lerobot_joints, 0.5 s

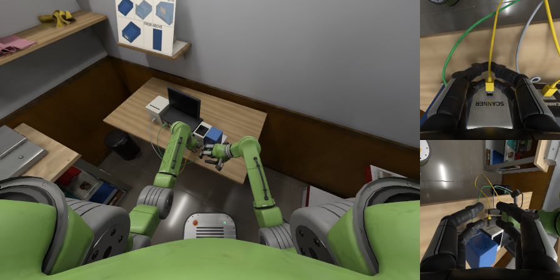R joints -10 -46 71 79 70 -99 -29, 413 23 163, 19 68 -71, 24 66 71, 21, tips 18 -18 147, 18 19 147, -18 18 147, -18 -18 146. L joints -9 -13 54 55 36 -100 -83, 531 103 40, 19 -13 -97, 54 84 0, 0, tips 19 4 146, 18 -5 148, -18 -13 146, -18 13 146. Torso joints 825. Base. Camera 103 0 807, 53 0 -85, 0 -100 0
{"right_j1.pos": -10.0, "right_j2.pos": -46.1, "right_j3.pos": 70.6, "right_j4.pos": 78.9, "right_j5.pos": 70.2, "right_j6.pos": -98.6, "right_j7.pos": -29.1, "right_grip.pos": 17, "right_thumb_x.pos": 18.2, "right_thumb_y.pos": -18.2, "right_thumb_z.pos": 146.6, "right_index_x.pos": 18.4, "right_index_y.pos": 18.9, "right_index_z.pos": 146.6, "right_middle_x.pos": -18.4, "right_middle_y.pos": 18.3, "right_middle_z.pos": 146.8, "right_ring_x.pos": -18.4, "right_ring_y.pos": -18.3, "right_ring_z.pos": 146.4, "left_j1.pos": -8.7, "left_j2.pos": -13.3, "left_j3.pos": 53.9, "left_j4.pos": 54.7, "left_j5.pos": 36.5, "left_j6.pos": -100.0, "left_j7.pos": -83.3, "left_grip.pos": 0, "left_thumb_x.pos": 18.9, "left_thumb_y.pos": 3.6, "left_thumb_z.pos": 146.3, "left_index_x.pos": 18.4, "left_index_y.pos": -5.3, "left_index_z.pos": 147.5, "left_middle_x.pos": -18.4, "left_middle_y.pos": -13.0, "left_middle_z.pos": 146.5, "left_ring_x.pos": -18.4, "left_ring_y.pos": 13.2, "left_ring_z.pos": 146.2, "t1.pos": 824.7, "forward.pos": 0.0, "left.pos": 0.0, "turn_left.pos": 0.0}

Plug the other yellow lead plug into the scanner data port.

{"right_j1.pos": -9.9, "right_j2.pos": -46.0, "right_j3.pos": 70.6, "right_j4.pos": 78.8, "right_j5.pos": 70.3, "right_j6.pos": -98.7, "right_j7.pos": -29.1, "right_grip.pos": 17, "right_thumb_x.pos": 18.2, "right_thumb_y.pos": -18.1, "right_thumb_z.pos": 146.6, "right_index_x.pos": 18.4, "right_index_y.pos": 18.4, "right_index_z.pos": 146.0, "right_middle_x.pos": -18.4, "right_middle_y.pos": 18.5, "right_middle_z.pos": 146.8, "right_ring_x.pos": -18.4, "right_ring_y.pos": -18.0, "right_ring_z.pos": 146.6, "left_j1.pos": -9.6, "left_j2.pos": -9.9, "left_j3.pos": 52.7, "left_j4.pos": 52.1, "left_j5.pos": 36.0, "left_j6.pos": -99.7, "left_j7.pos": -82.7, "left_grip.pos": 0, "left_thumb_x.pos": 18.8, "left_thumb_y.pos": -24.9, "left_thumb_z.pos": 126.4, "left_index_x.pos": 18.4, "left_index_y.pos": 37.6, "left_index_z.pos": 113.8, "left_middle_x.pos": -18.4, "left_middle_y.pos": 28.4, "left_middle_z.pos": 118.8, "left_ring_x.pos": -18.4, "left_ring_y.pos": -27.0, "left_ring_z.pos": 118.6, "t1.pos": 824.7, "forward.pos": -0.1, "left.pos": 0.0, "turn_left.pos": 0.0}
